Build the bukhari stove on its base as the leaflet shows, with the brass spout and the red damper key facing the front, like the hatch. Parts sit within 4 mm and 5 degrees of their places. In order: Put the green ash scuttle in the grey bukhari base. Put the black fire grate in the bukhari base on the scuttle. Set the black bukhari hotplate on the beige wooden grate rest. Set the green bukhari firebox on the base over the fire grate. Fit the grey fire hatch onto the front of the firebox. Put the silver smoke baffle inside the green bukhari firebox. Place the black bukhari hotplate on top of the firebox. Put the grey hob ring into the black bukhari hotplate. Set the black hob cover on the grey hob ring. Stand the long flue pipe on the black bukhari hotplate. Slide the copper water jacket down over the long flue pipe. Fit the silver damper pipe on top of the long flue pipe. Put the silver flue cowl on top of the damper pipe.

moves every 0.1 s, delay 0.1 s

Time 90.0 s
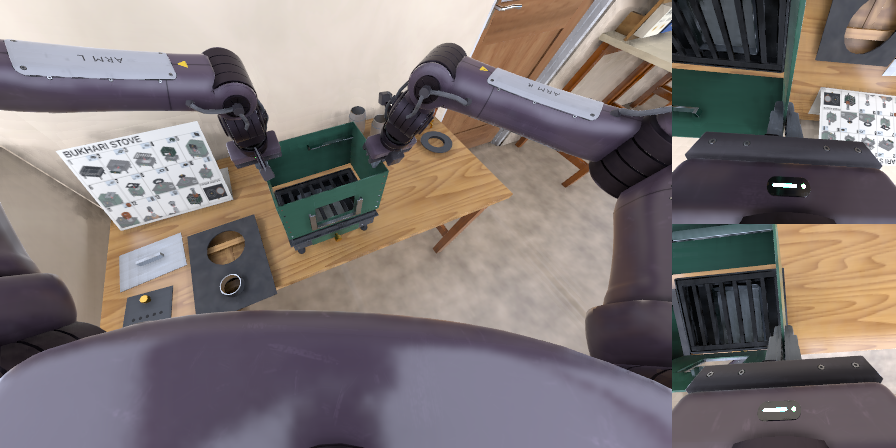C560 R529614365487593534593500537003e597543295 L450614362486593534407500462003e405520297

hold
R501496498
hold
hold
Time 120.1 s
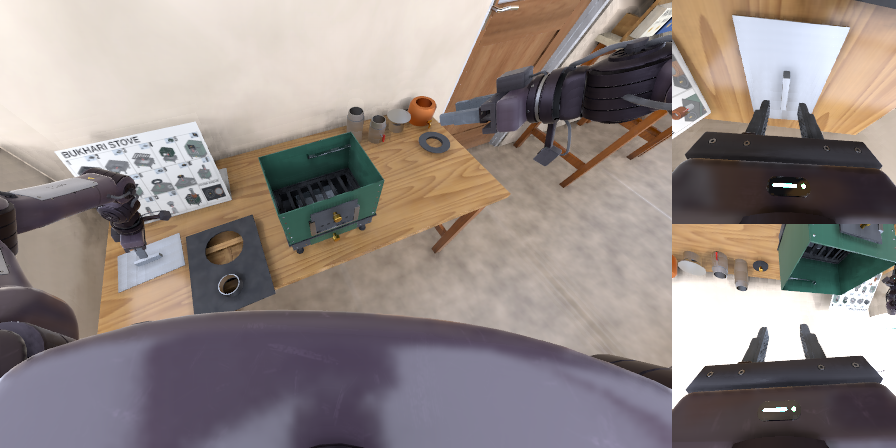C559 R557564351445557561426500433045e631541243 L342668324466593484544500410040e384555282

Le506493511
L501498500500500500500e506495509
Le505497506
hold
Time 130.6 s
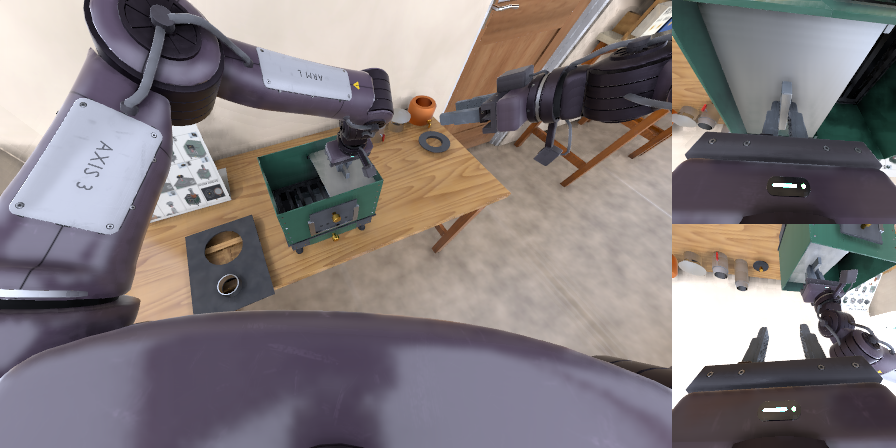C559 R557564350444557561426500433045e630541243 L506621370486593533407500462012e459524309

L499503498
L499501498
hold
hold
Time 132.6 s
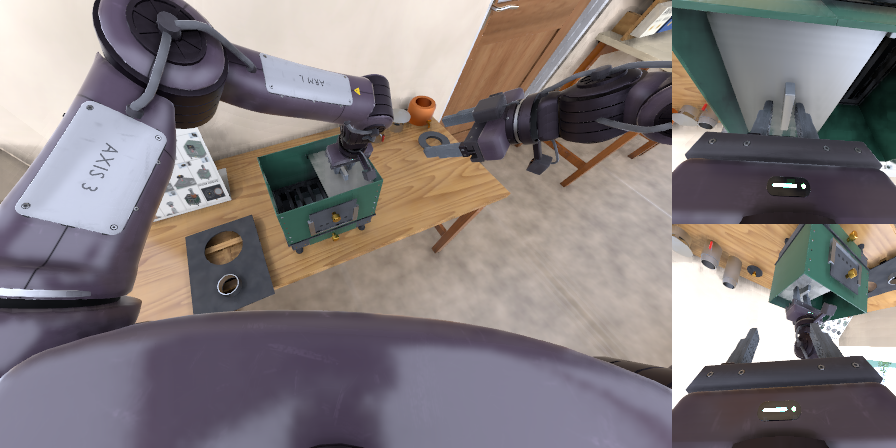C559 R551574343445564554449526418074e630542244 L506622370486593535407500462031e459525310

R485522482509482482500 L497501498
R485523481509482482500 L499492494
R487523481509482482500 L501481490
R487522481509481482500 L502472488500497498500
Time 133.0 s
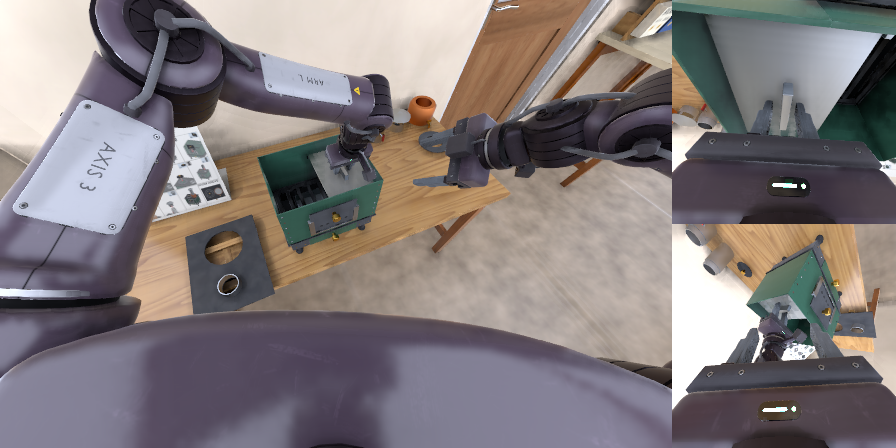C559 R545585335450572549484548414074e630542247 L506621369486593534407500462032e459524309

R486522480508480483500 L501470485499494495500
R485523480507480484500 L498478486497490492500
R484523481507480484500e495498518 L495488489496488490524
R485523482507479484500e494497519 L494492491496487489500
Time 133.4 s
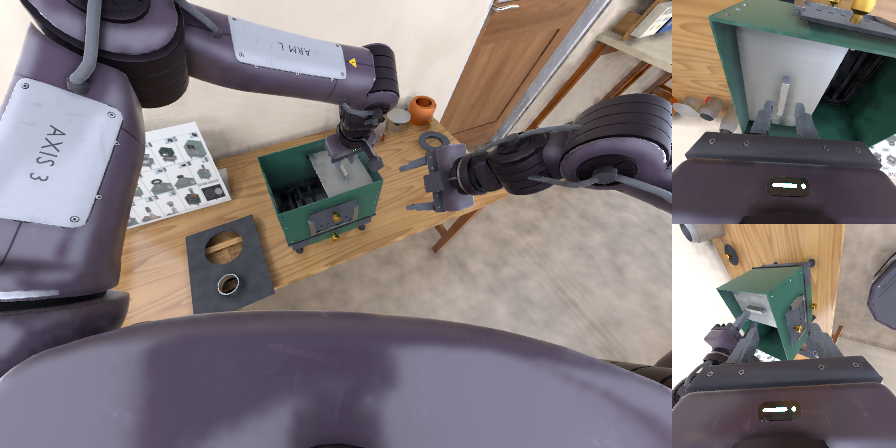C559 R539595327456578544524557422074e628542252 L506610364490594532411506454032e453517309

R486523481506478484500 L495492490496487489500
R487523481506478485500 L495492489496487490500
R487522480506478485500 L495492489496486490500
R486522480505478486500 L495492490495486490500
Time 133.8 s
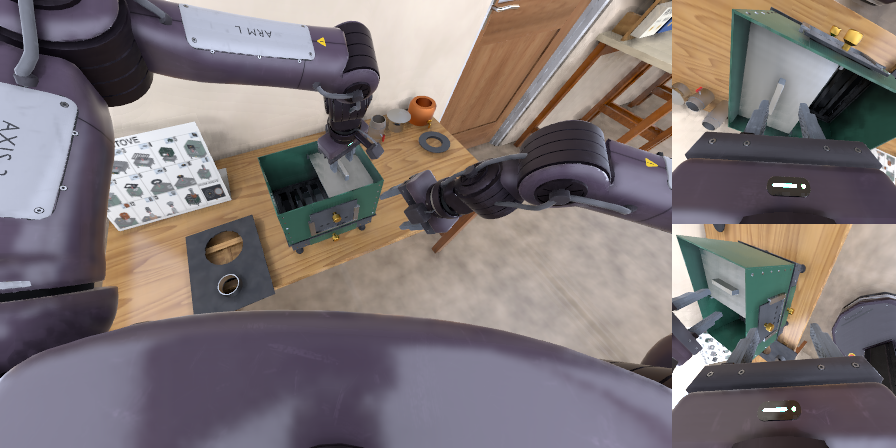C559 R533606319462584538561554442074e626542260 L505607359500597525424516436050e442517309

R485523481504477487500 L495492490494487490500
R486523481504477487500e484500529 L495492490494487491500
R486523481504477487500 L494492490494487491500
R486522481503476487500 L494492490493486491500e483502497
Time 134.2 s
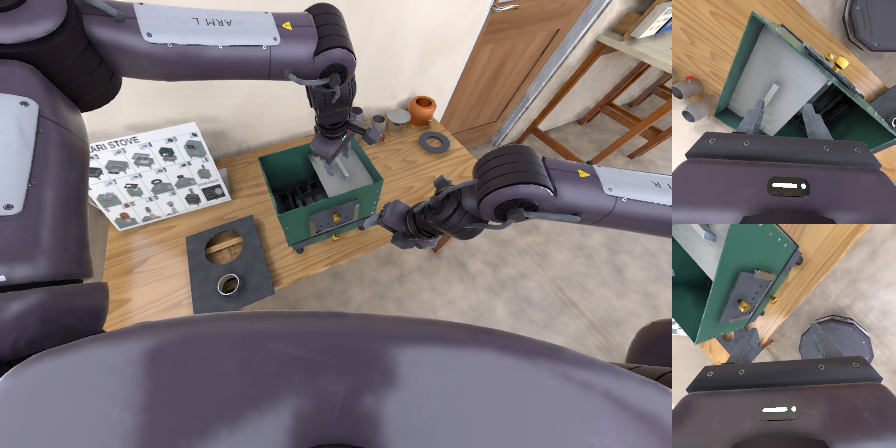C559 R527617311468589532587541472074e620543272 L503603355510598518442520421056e432519309

R486522481502476488500 L495492489493486492500e485502497
R487522481502476489500 L495491489492487492500
R486522480502475489500 L495492489492487492500
R486523480502475490500 L495491491492487493500
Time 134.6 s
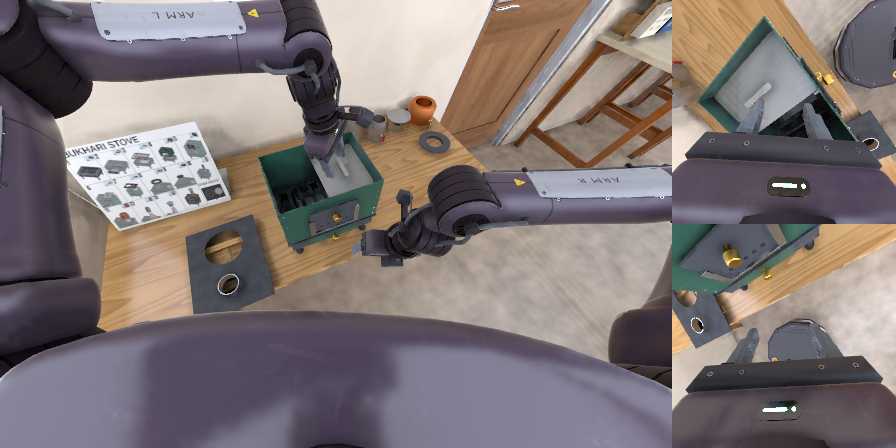C559 R521627303475594525597524509074e610544285 L501600351519598510463516409056e424520307

R486523481501475491500 L495491490491487493500
R486522480500474491500 L496492490491487493500
R486522480500474492500 L496492490492488494500
R487522481499474493500e471507515 L497493492494490495500
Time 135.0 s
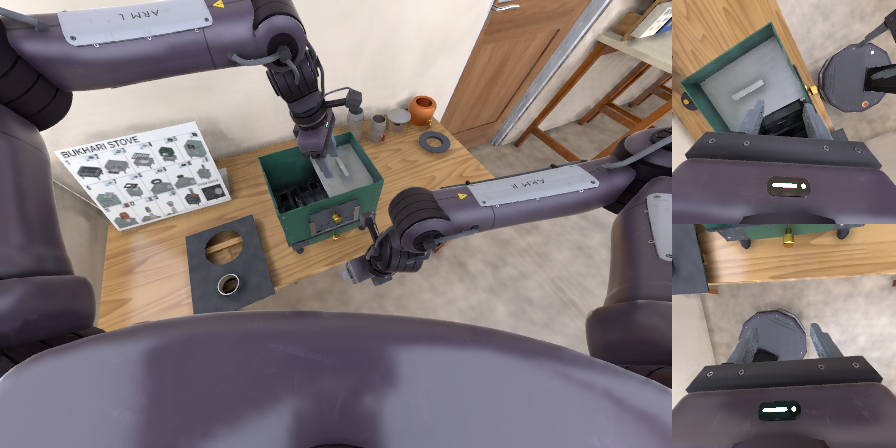C559 R515637294481597517588509547074e597549295 L499596347529596502484507401056e417523305

R487522481499474493500 L498496494496494496500
R487521481499474493500 L499497497498497498500
R488521481498474493500 L500499498499499500500
R488521481498474494500 L500499499
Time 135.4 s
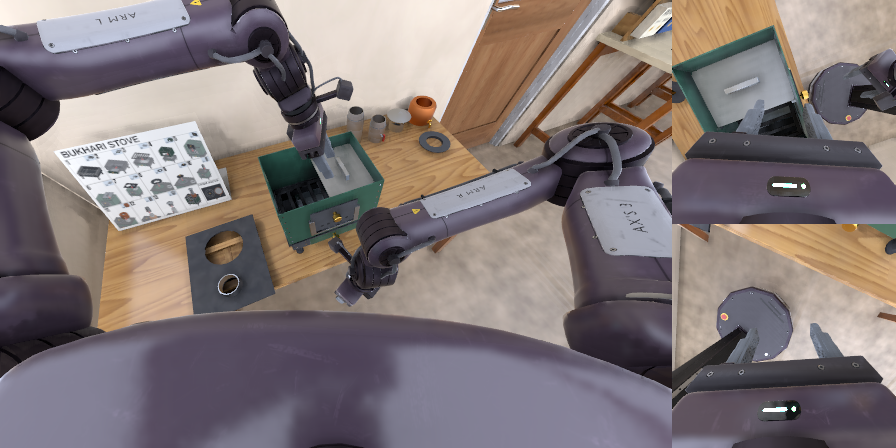C559 R509648286487599509562501578074e583553302 L498594345534594499495501400056e413525304

R488522481498474494500
R488521482498475494500
R488520482498476494500
R491516485499480495500
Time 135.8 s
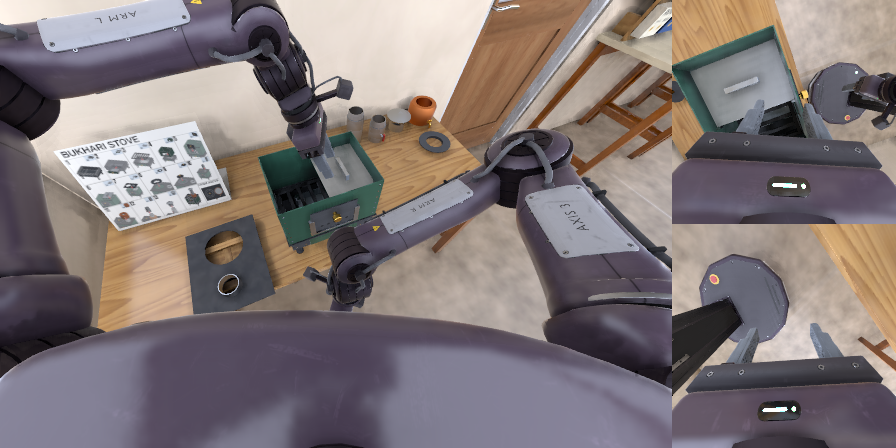C559 R504658278495600502527500596074e568558306 L498594345534594498495500400056e413525304

R494511490500486497500
R497505495500493498500
hold
hold
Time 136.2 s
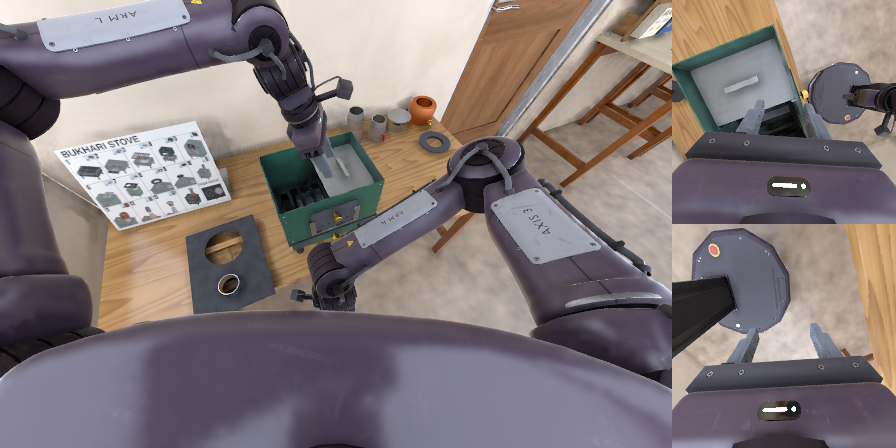C559 R501663274501600500504500600074e558561306 L498594345534594499495500400056e413525304

hold
hold
L502500498
L503500498
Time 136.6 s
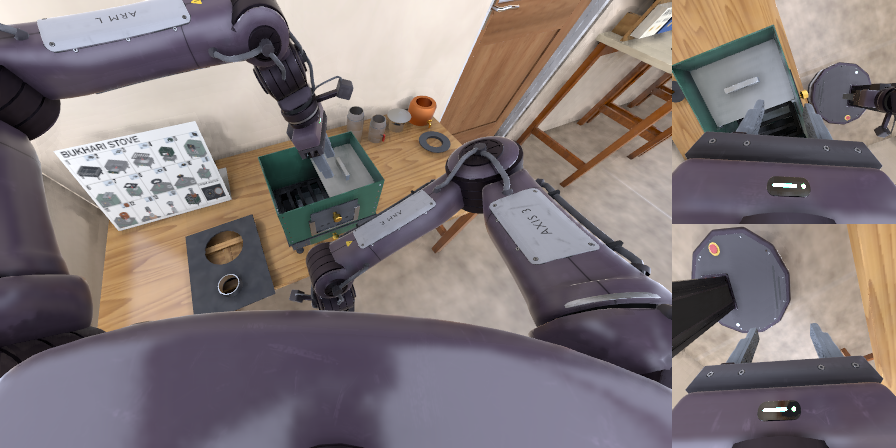C559 R500663274501600500504500600074e557561306 L498594345534594499495500400056e413525304

R501500499
L502499499
hold
hold
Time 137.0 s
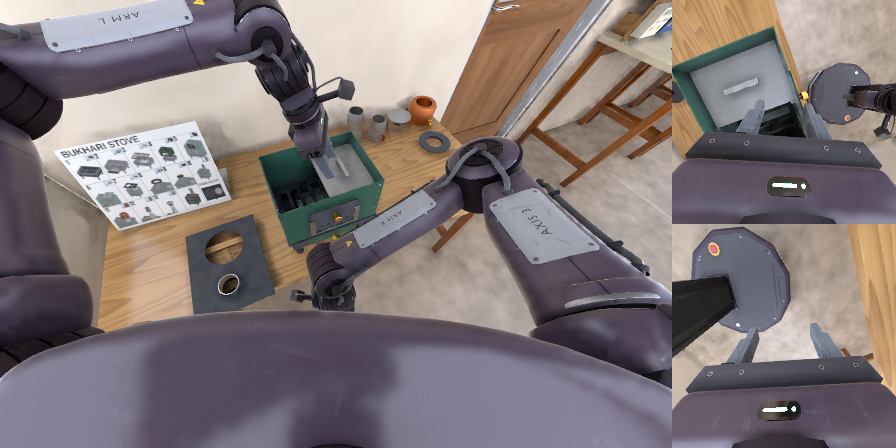C559 R501663274501600500505500600074e558561306 L499594345534594498495500400056e414525305

B501501502
B504508510
B509520524
R497500500500500500500 B514533539
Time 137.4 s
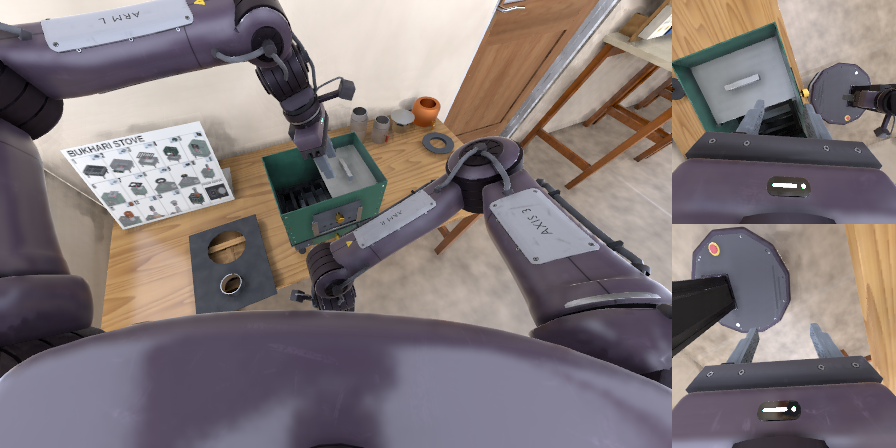C559 R500663274500600500505500600074e557561306 L498594345533594499495500400056e413525306

B517543551
B520550559
B522555565
B522556567
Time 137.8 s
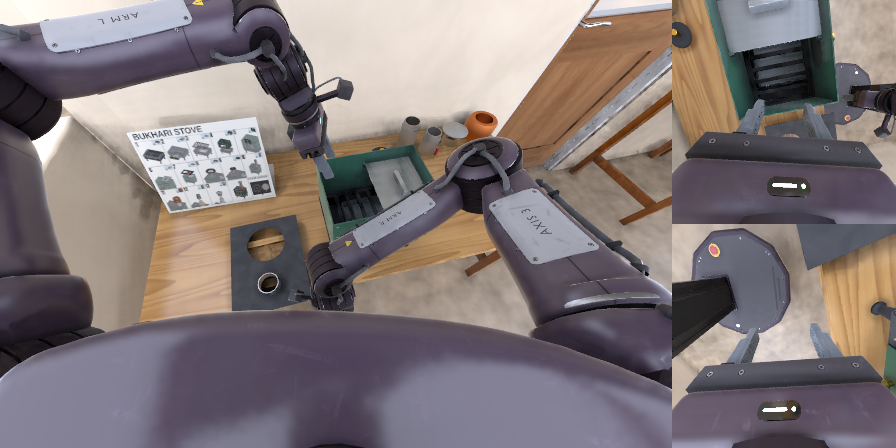C559 R500663274500600500505500600074e562561302 L498595345534594498495500400056e418525304

B521554565
B520549559
B517541550
B513532538
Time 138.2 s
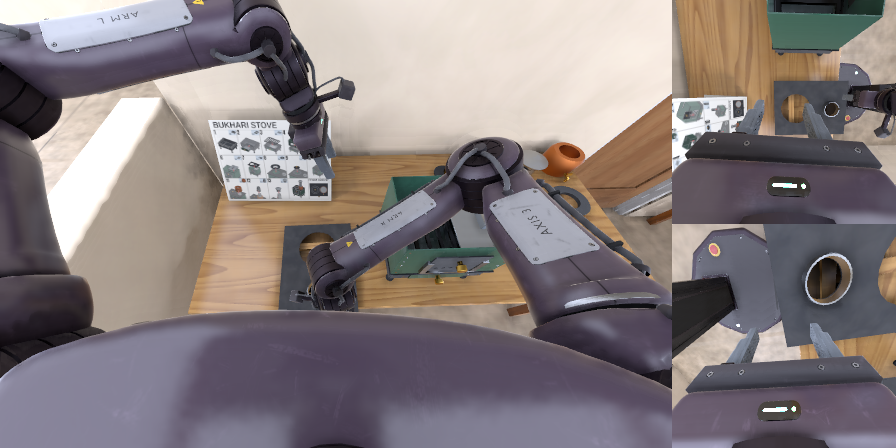C559 R501663273501600500505500600074e563561303 L499594345534594498495500400056e418525304

B508520524
B503507510
hold
hold
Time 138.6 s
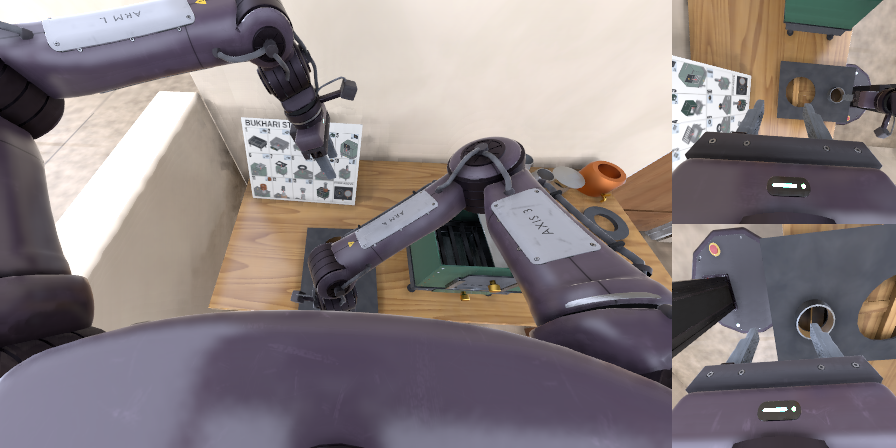C559 R502663273501600500505500600074e560561305 L500594345534594498495500400056e416525304

hold
hold
hold
hold
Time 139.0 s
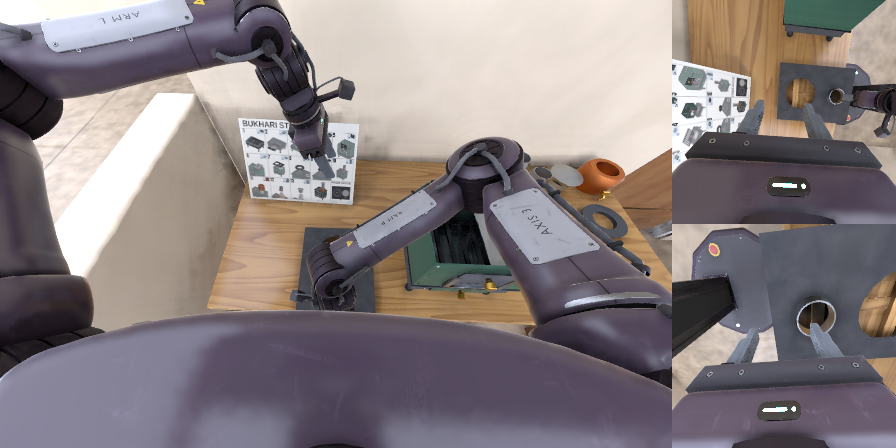C559 R500663274500600500505500600074e558561306 L499594345534594498495500400056e414525305

hold
L502499498
hold
L500501499
